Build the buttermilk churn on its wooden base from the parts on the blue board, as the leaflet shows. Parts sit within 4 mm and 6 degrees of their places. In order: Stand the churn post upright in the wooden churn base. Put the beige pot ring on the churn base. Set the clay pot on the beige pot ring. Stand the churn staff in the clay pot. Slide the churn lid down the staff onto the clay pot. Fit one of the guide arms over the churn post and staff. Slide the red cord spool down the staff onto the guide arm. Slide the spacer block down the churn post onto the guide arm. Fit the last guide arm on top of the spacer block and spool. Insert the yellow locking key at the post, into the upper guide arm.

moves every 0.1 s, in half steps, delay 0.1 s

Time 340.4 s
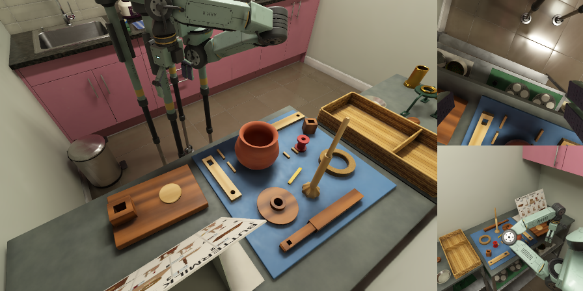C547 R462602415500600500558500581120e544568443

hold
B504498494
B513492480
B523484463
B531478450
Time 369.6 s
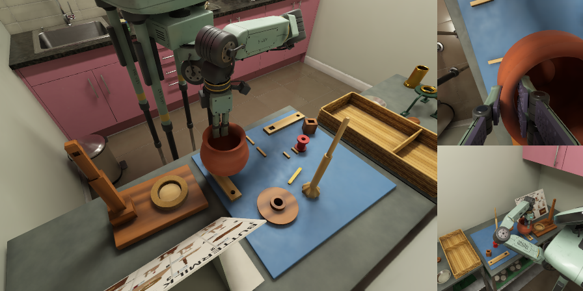C547 R493611370497600506525507403017e553567433

R411478452500512504500e452482418
R409486452498510502500
R407492452496510502500
R412502460496510500500e450506424
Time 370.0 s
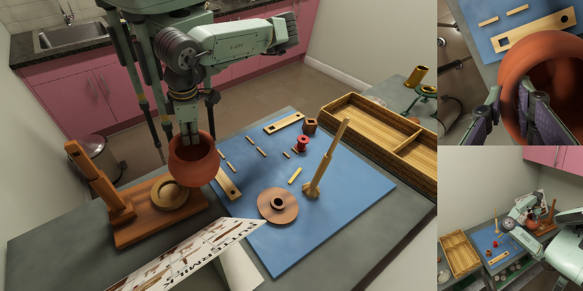C547 R473608359496600508516508402017e541563414

R419510469494508495500e452522424
R436514479494506495500e458514445
R455510487494504497500
R477504493
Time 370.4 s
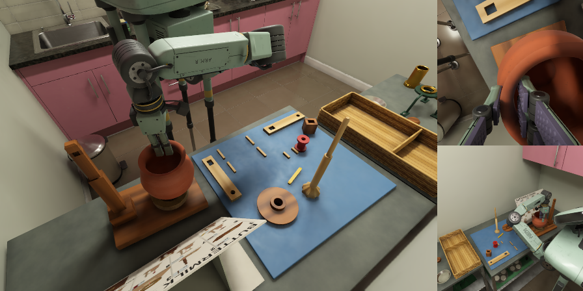C547 R459611354499600506512506401017e533566403

hold
hold
hold
hold
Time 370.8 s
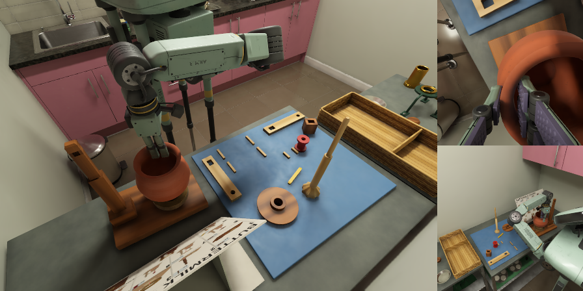C547 R457611353499600505512505401017e531566401

hold
R500502500498500498500
R500510502
R498514502
R500514500
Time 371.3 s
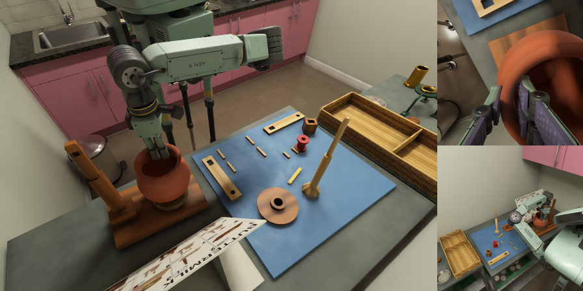C547 R457614354500600505512505401017e531567401

R500512500
R500512500
R500512500
R500510500
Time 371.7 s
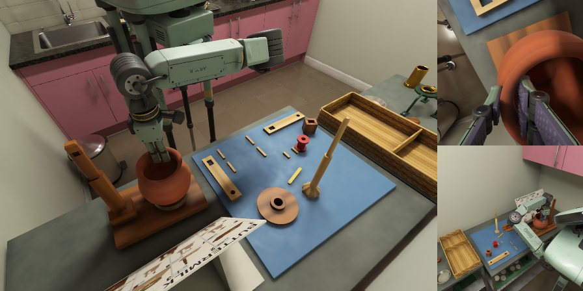C547 R457617354500600505512505401017e531568400

R500504500
hold
hold
R500500500500500500522
R500498500
